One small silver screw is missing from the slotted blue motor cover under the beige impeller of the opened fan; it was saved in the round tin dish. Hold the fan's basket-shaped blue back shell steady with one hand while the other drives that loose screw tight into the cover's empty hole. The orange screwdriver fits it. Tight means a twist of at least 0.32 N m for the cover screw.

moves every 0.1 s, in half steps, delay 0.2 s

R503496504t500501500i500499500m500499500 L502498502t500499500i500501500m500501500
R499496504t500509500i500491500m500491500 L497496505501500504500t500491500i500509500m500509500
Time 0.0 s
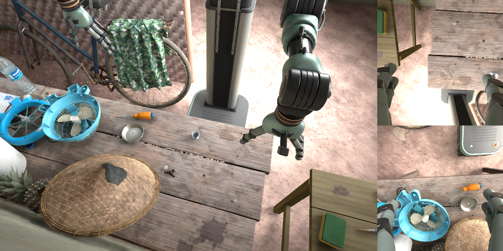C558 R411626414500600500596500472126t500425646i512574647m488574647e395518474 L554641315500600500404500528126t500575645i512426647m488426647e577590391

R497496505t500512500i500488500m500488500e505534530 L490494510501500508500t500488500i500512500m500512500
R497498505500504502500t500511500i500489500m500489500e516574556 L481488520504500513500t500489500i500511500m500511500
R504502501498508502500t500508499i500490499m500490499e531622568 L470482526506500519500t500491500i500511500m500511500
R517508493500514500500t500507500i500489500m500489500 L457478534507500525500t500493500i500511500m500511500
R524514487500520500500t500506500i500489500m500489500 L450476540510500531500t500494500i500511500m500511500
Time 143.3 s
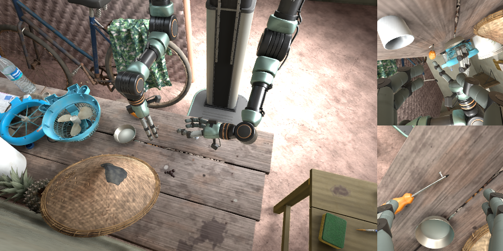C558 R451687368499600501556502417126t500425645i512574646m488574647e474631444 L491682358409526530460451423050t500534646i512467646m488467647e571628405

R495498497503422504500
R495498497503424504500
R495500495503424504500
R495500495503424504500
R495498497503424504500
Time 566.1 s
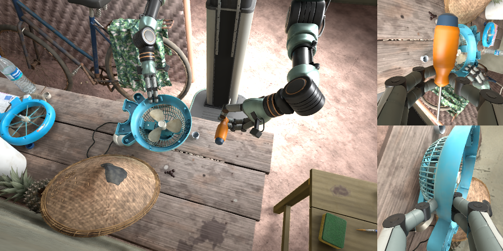C558 R460667383508562422524423441000t500489644i512504646m488505646e475599500 L526645340432571520432429520014t500519645i512488646m488488646e588604405

R500480502
hold
hold
hold
R502492502
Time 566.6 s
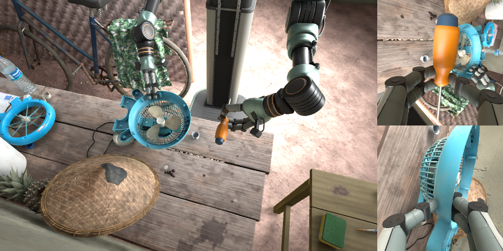C558 R460663384508562422524423441000t500489644i512504646m488505646e474598501 L526645340432571520432429520014t500519645i512488646m488488646e588604405

R502486502
R501472504
R495460507494504501500
R491450508494506499500
R482452511496510499500t500527484m500478487
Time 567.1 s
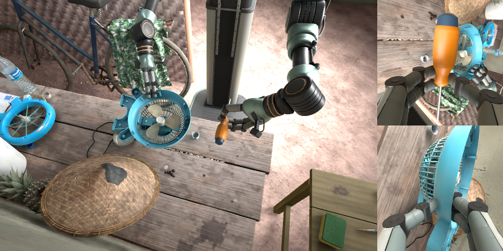C558 R459658384506562422523423441000t500489644i512504646m488505646e474597503 L526645340432571520432429520014t500519645i512488646m488488646e588604405

R466460512496514499500
R450472517494516501500
R442482519494518501500
R439490521494520501500
R437494522496522501500
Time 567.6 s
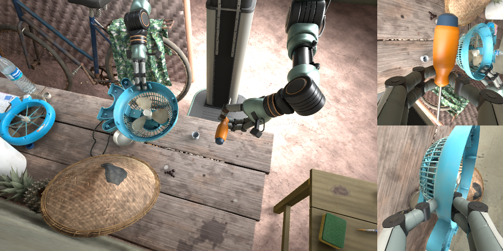C558 R449652387497562422516423438000t500489644i512504645m488505646e464593508 L526645340432571520432429520014t500519645i512488646m488488646e588604405

R436496520494522501500
R436498516494524501500
R437500511494528501500
R438502505496532501500
R441506501496532503500
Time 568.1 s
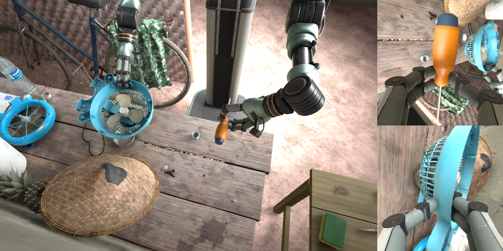C558 R431652391481562424503423437000t500489644i512504645m488505646e452588510 L526645340432571520432430520014t500519645i512488646m488488646e588604405

R443510500494530503500
R447512501494528503500m500477486
R451514501496526503500
R460514501496520503500
R472512501494514503500
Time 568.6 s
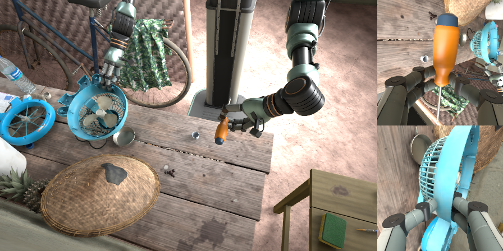C558 R414657391461562432485423438000t500489644i512504645m488505646e451592505 L526645340433571520432430520014t500519645i512488646m488488646e588604405

R484504501494510503500
hold
hold
hold
hold
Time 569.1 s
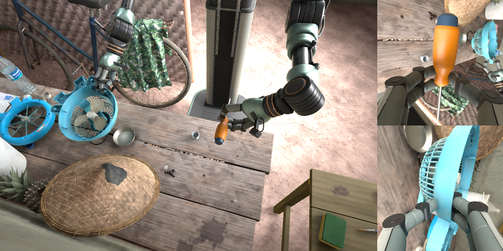C558 R411659391457562434481423439000t500489644i512504645m488505646e451593503 L526645340432571520432430520014t500519645i512488646m488488646e588604405

hold
hold
hold
R491498504496502503500
R477504506496504503500
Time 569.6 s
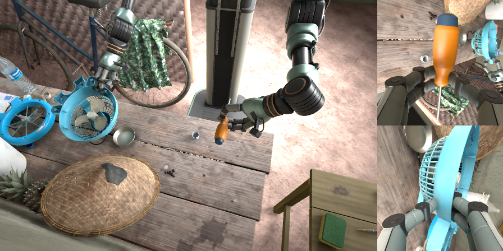C558 R411659391457562434481423439000t500489644i512504645m488505646e451593503 L526645340433571520432430520014t500519645i512488646m488488646e588604405

R463510511496506503500
R457512512496508503500
R455514512496508503500
R455514512497508505500
R457514512497508505500
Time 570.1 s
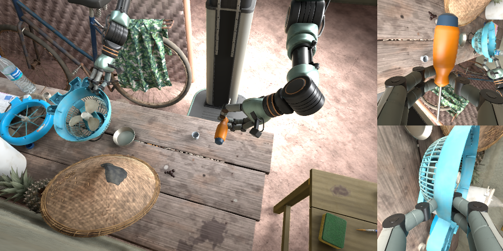C558 R401664394454562437478423440000t500489644i512504645m488505646e446593500 L526645340433571520432430520014t500519645i512488646m488488646e588604405

R463514511
R473516509496504503500t500527485i500476487m500476485
R483516507
R493516505
R497516505
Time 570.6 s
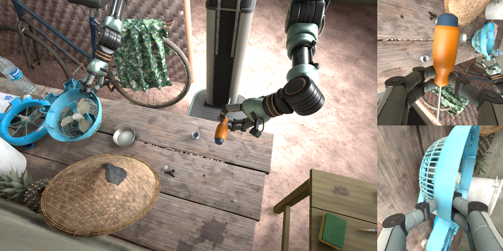C558 R391670396451562439476423441000t500489644i512504645m488505645e443593497 L526645340433571520432430520014t500519645i512488646m488488646e588604405

R498514502
R498518498
R497520494 L500498498
R499520494
R499520494
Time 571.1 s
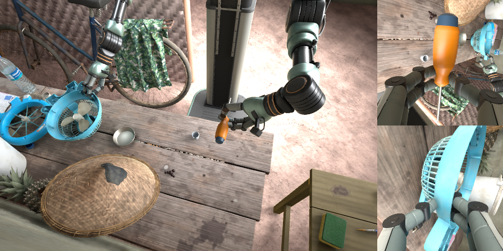C558 R391674397451561438476422442000t500489644i512504646m488504645e444595495 L527645341432571520432429520014t500519645i512488646m488488646e587604405

R497518496
R497514496
hold
Rm500479487
hold
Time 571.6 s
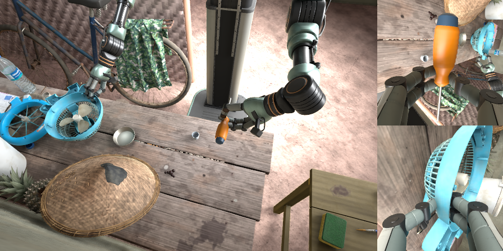C558 R391676396451560437477421443000t500489644i512504646m488503644e446596493 L527645341432571520432429520014t500519645i512488646m488488646e587604405

hold
R496506501t500521489i500482490m500484490
Rt500507497i500493497m500494497
Rt500499500i500501500m500501500
Rt500498500i500502500m500502500
Rt500497500i500503500m500503500
Rt500497500i500504500m500504500
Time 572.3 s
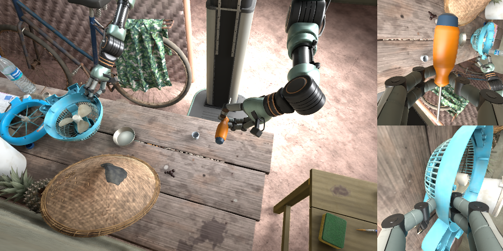C558 R391677396450560438477421443002t500486644i512506646m488505645e446597493 L526645341432571520432429520014t500519645i512488646m488488646e587604405

R501502504t500486500i500518500m500518501
Rt500479501i500526500m500524502
Rt500485501i500522500
Rt500494501i500512501
hold
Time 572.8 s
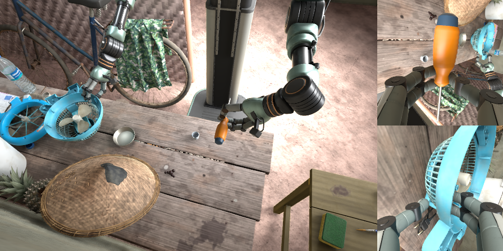C558 R391677396450561438477422442042t500468645i512528646m488526646e446597492 L526645340432571520432429520014t500519645i512488646m488488646e587604405

hold
hold
Ri500499500
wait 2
R503496504
R504486509
R507474517
R513460526
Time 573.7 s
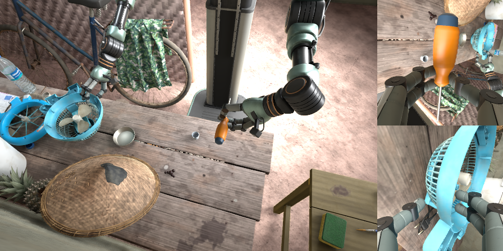C558 R391677396450561438477422442046t500468646i512531647m488531647e446596493 L526645340432571520432429520014t500519645i512488646m488488646e587604405

R519448529
R529438525501504496500
R541438511504510487500
R562448481509518474500
R579462453514524463500
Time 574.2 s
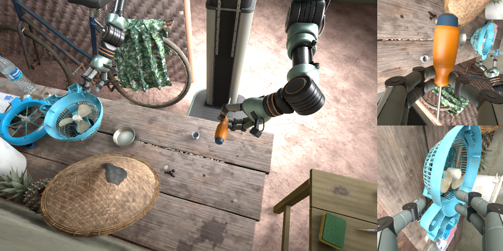C558 R396665402450562440473423442046t500468646i512531647m488531647e442588505 L526645341432571520432429520014t500519645i512488646m488488646e587604405

R588468437516526456500
R590468435518528454500
R588468437516528454500 L502498502
R586468438516528456500 L501498504
R583470440516526456500 L491496506
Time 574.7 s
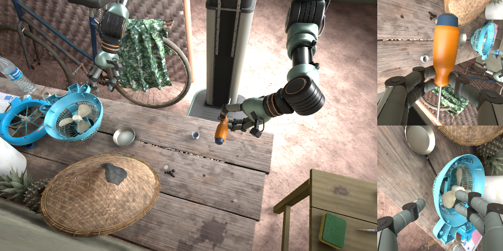C558 R417656389465584459436447444046t500468646i512531647m488531647e452600489 L526645340432571520432430520014t500519645i512488646m488488646e587604405

R585470440516526456500 L481494508
R585470440518528454500 L466490512
R583470440518528456500 L456488516
R583470440516526456500 L450486517
R583470440516528454500 L448486518
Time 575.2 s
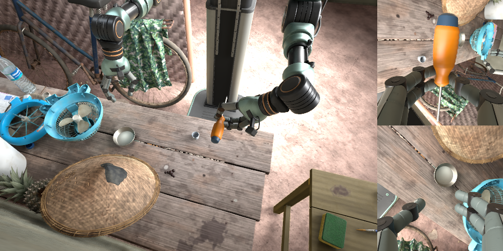C558 R442648371498598480409490461046t500468646i512531647m488531647e463607458 L520644342432571520432429520014t500519645i512488646m488488646e582605407

R581472441516528456500 L450486517
R585472440516528456500 L454488516
R585472440516528456500 L468490512
R585472440516528454500 L479494508
R585472440516528454500 L491496504
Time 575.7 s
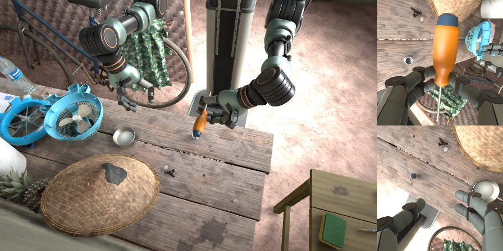C558 R463641356530595490406528484046t500468646i512531647m488531647e467603435 L508641346433571520432430520014t500519645i512488646m488488646e571604410

R583474442516528456500
R581474445515528457500
R576480450513524461500
R567496464509518472500
R557512476505512483500
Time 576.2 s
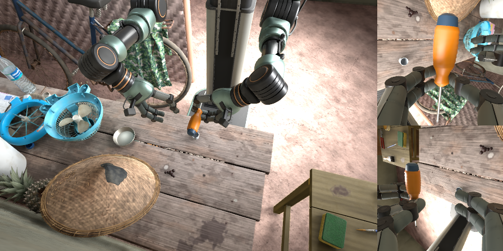C558 R485635341563577491424564513046t500468646i512531647m488531647e469596422 L506641346432571520432430520014t500519645i512488646m488488646e570604410

R545524488
R535526494 Lt500477490i500522489
R528524499
R520520500
R511510502
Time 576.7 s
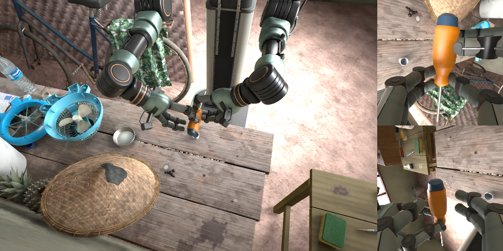C558 R498639335571570490432571520046t500468646i512531647m488531647e474595419 L506641346432571520432429520014t500519645i512488646m488488646e570604411

hold
hold
R500498502
Rt500505500i500495500m500496500
R502496500t500505499i500496499m500497499
R504494499t500514496i500489497m500489498
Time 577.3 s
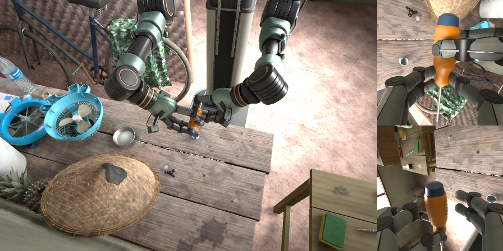C558 R500641335570570489432571520045t500468646i512531647m488531647e475595419 L506641346432571520432429520013t500519645i512489646m488488646e570604411

R504494499t500503499i500497499m500498499
R502496500t500510498i500492499m500493499
R500496500t500495502i500503501m500502501
Rt500494502i500503501
Rt500492502i500504501
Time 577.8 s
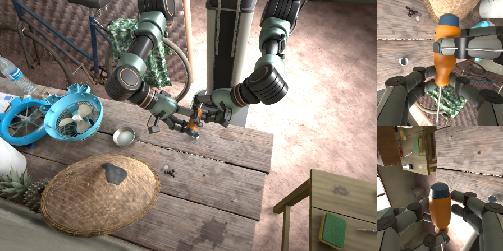C558 R501641334570570490432571520028t500478644i512522645m488523645e476595419 L506641346432571520432429520013t500519645i512489646m488489645e570604410

Rt500497501
Rt500505500i500497501m500497501
Ri500495500m500496500
Rt500506499m500495500 Li500520490m500517492
Rt500506500i500494500m500495500
